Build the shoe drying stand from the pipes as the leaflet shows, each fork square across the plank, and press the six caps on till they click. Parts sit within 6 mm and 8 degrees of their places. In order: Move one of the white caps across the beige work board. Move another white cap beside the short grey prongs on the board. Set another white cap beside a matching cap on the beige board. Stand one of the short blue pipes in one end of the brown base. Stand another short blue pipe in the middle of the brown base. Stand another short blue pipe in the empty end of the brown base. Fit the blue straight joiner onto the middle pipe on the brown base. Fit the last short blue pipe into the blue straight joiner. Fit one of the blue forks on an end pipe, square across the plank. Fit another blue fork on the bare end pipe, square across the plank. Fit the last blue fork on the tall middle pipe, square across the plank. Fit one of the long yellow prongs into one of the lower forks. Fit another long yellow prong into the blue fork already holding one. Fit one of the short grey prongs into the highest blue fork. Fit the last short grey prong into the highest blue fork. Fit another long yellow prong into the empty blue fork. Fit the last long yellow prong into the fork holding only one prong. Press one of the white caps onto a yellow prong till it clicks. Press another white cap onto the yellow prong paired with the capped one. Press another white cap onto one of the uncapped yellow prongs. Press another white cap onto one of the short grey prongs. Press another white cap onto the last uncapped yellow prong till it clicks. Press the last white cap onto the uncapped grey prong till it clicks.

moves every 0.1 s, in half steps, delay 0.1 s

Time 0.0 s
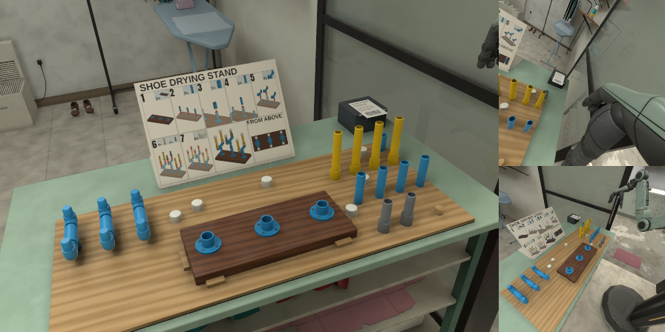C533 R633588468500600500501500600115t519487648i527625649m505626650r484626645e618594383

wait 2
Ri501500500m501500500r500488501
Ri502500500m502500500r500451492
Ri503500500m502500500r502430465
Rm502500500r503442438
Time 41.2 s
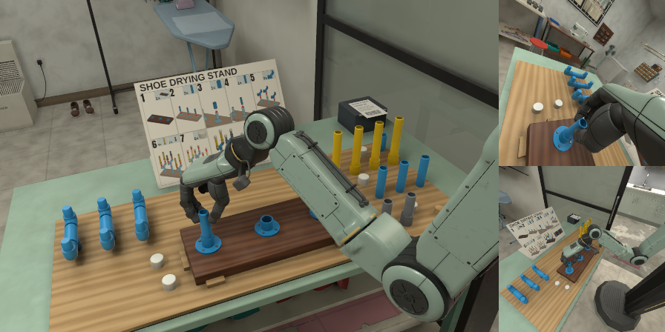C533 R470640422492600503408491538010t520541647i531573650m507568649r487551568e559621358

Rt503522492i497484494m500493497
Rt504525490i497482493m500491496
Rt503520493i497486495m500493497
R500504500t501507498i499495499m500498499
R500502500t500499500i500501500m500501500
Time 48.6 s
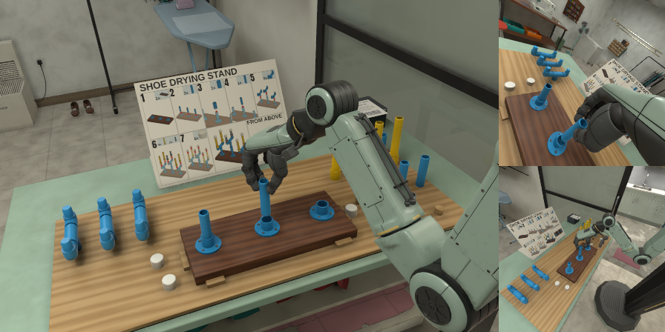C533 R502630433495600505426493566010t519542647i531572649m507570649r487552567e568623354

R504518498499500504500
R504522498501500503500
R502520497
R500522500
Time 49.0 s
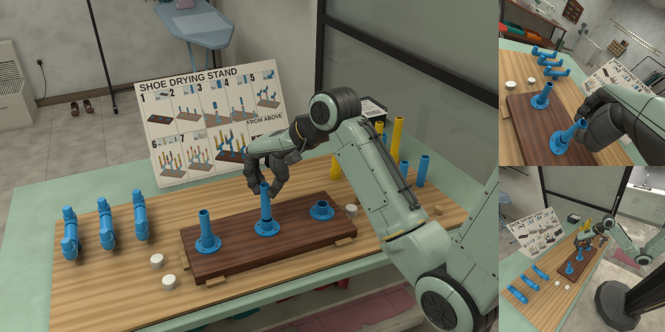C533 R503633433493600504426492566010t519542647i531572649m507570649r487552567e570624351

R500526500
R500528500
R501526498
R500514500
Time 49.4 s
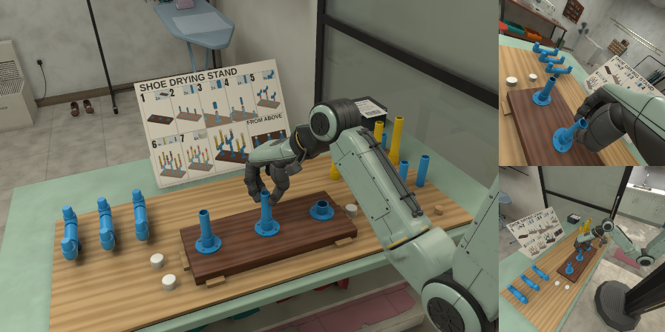C533 R503639433493600504426492566010t519542647i531572649m507570649r487552567e572624348

R500504500
hold
Rt503526490i496484494
Rt502520493i497488496m500492497
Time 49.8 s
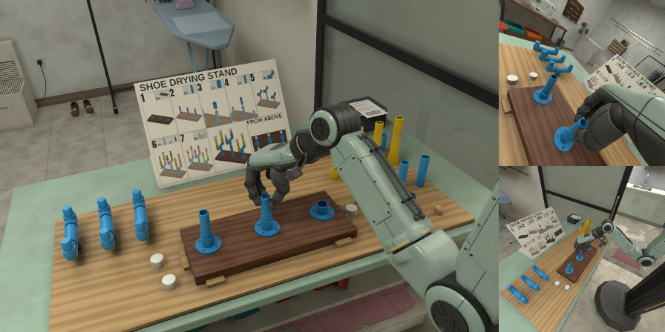C533 R503640433493600504426492566010t519542647i531572649m507570649r487552567e572624348

R500502500t501507498i499496499m500497499
Rt500499500i501500500m500501500
R499500502i501500500
Ri500501500m500501500
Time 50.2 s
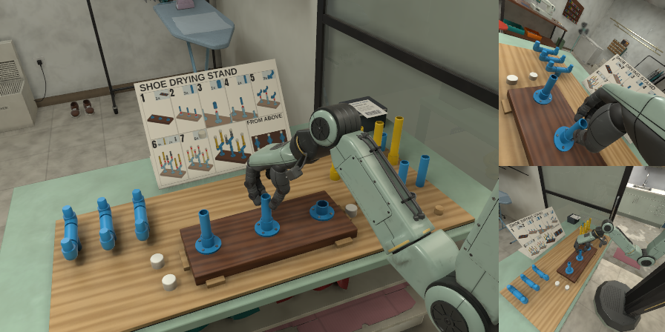C533 R503640433493600504426492566014t519539648i532573650m507571649r487552567e572624348

R500496500t500500499m500501500
R500492500t500498500i500503500m500503500
R500474500t500493500i500507499m500508500r500498503
R506458502t500489501i499511500m501513501r500497507
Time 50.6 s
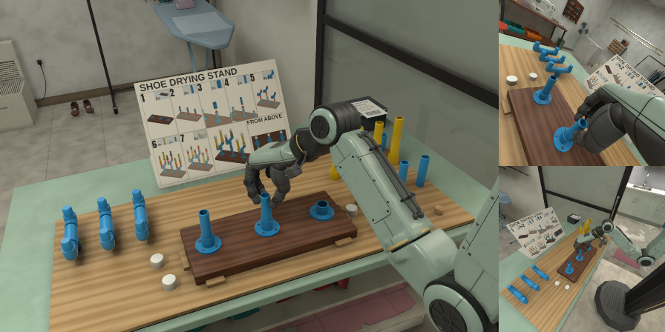C533 R503637433493600504426492566020t519537648i532577650m507575649r487551568e571624349

R533454515500502500500t501492501i499507500m501509501r500497508
R564460531500506500500r500499507
R586472541500506500500r500500505
R595484545498508499500
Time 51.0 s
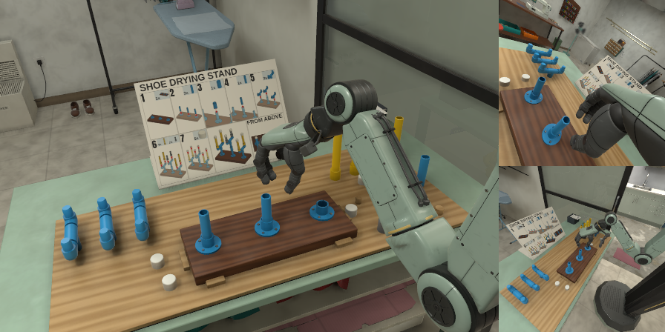C533 R515629439492600505428491569036t520529649i531584650m508584650r487549578e571623353

R597492546498508499500r500500502
R597494546499508497500
R598498545499510497500
R598506540498512496500
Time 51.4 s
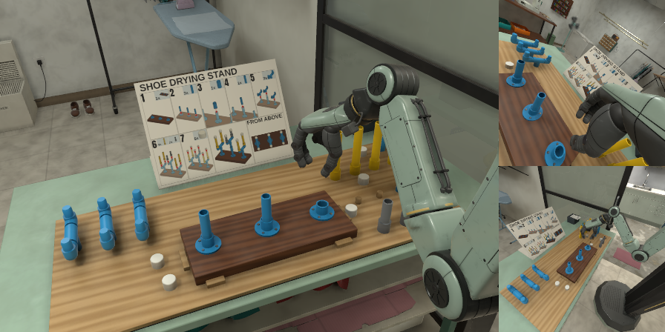C533 R536627449493600505432492573036t520529649i531584650m508584650r487549579e575623358

R598516540498514496500
R598524537498512496500
R596526536499510497500
R595524538502508497500
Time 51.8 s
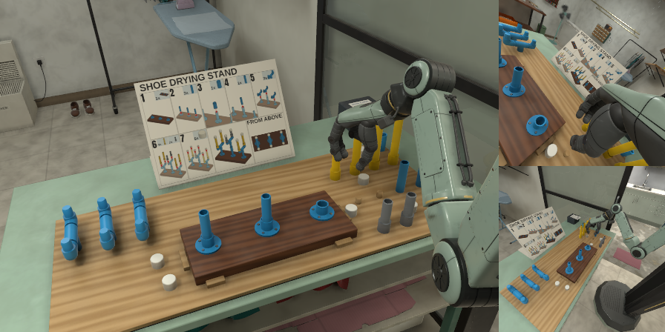C533 R558632457494600504439494579036t520529649i531584650m508584650r487549579e579622362

R597522539502506497500
R598520540501506498500
R596520541501506498500
R592520538
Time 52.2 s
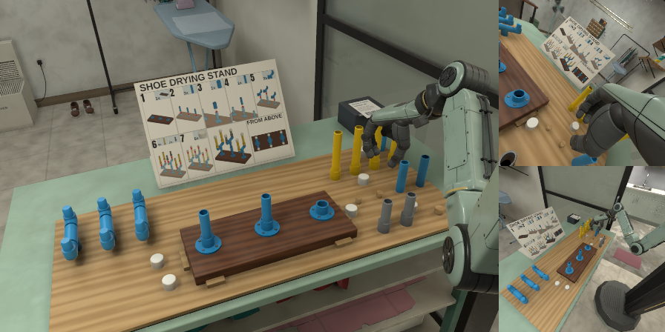C533 R579636466495600505442493581036t520529649i531584650m508584650r487549579e585620368

R574518531501504498500
R549516521
R523510509
R506502502
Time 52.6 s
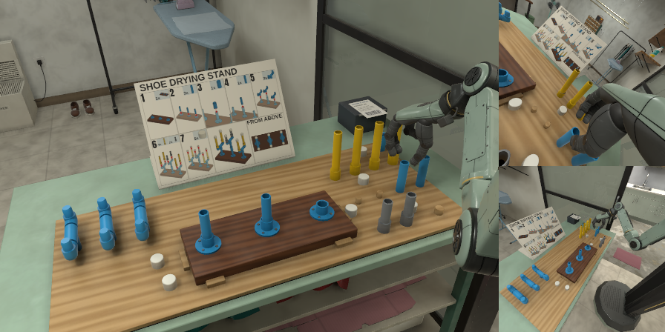C533 R591640471495600505444493582036t520529649i531584650m508584650r487549579e589618372

hold
hold
hold
R500518500t500502500m500498500
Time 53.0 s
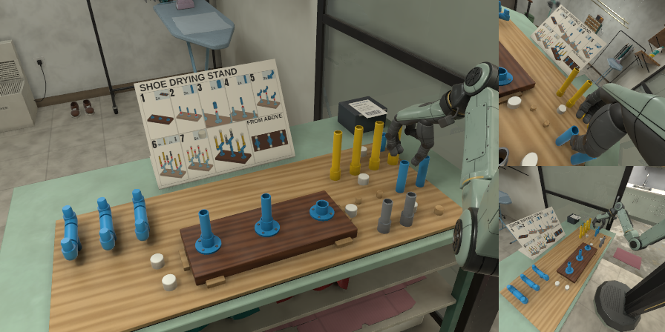C533 R591640471496600505444493582036t520529649i531584650m508584650r487549579e589618372

R500534500t500505500i500496500m500494500
R498538499t500508500i500492500m500491500
R498532499t500510500i500490500m500490500
R500518500t500510500i500489500m500494500
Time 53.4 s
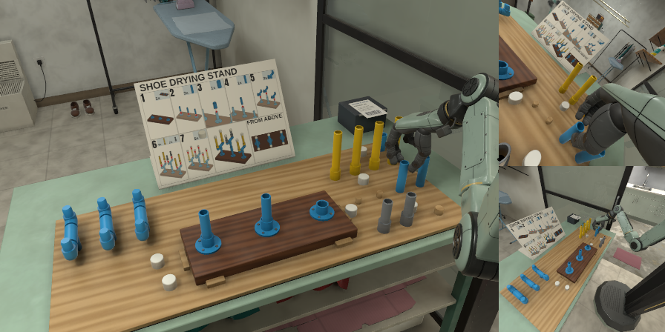C533 R591647471496600505444494582020t520536649i531576650m508575650r487549579e588619369

Rt500503500i500496500m500494500
Ri500501500m500499500
Rt501514495i499495497m499493496r500500498
Rt503527490i498489496m499488494r500500496
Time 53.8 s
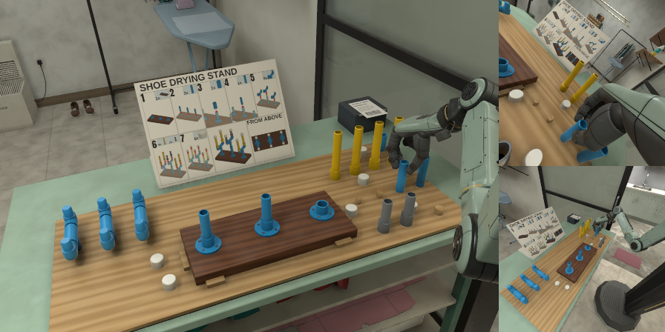C533 R591648471496600505444493582014t520539649i531573650m508572650r487549579e588619369

R500496500t502523492m499489495
R500478500t502523491i498488496m500489495r500500497
R494458498r500500497
R466446486r500500497
